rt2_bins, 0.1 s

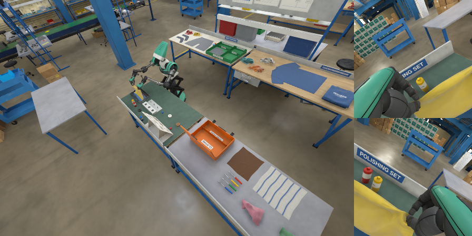R 672 -110 189, 21 19 -96, 97 6 22, 0, tips 16 42 122, 16 57 124, 7 45 62, -10 43 56, -22 41 51. L 669 81 203, 20 -19 -96, -97 8 -22, 0, tips 14 -35 124, 17 -49 124, 6 -45 62, -10 -43 56, -22 -42 51. Base. Camera 1314 1932 1656, -35 -52 -78, -74 67 -12

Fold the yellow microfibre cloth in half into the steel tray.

0 123 128 124 127 130 128 255 128 128 128 128 128 128 128 128 128 128 128 128 128 128 128 123 128 124 129 129 128 255 128 128 128 128 128 128 128 128 128 128 128 128 128 128 128 128 128 128
